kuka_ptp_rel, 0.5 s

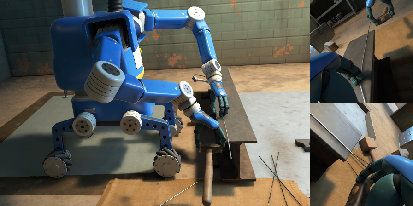R joints 6 80 -40 129 23 -62 70, 417 -343 210, -7 -10 -99, 99 -13 -5, 58, tips 15 11 125, 25 79 125, 0 89 126. L joints 81 44 -112 103 35 -7 60, 476 -15 211, -8 -18 -98, -45 88 -12, 59, tips 15 -10 125, 21 -85 126, 4 -83 124. Torso joints 21. Base. Camera 379 -1467 784, -12 94 -33, 99 10 -8

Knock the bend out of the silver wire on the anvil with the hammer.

R: PTP_REL {A1 0.15, A2 -0.12, A3 -0.09, A4 -0.20, A5 0.20, A6 0.00, A7 -0.19}
R: GRIP(43.4)
L: PTP_REL {A1 -2.19, A2 -1.18, A3 0.40, A4 -2.14, A5 -0.67, A6 0.41, A7 -0.66}
L: GRIP(59.5)
L: SET_middle({middle_x -0.2, middle_y -1.7, middle_z 2.1})
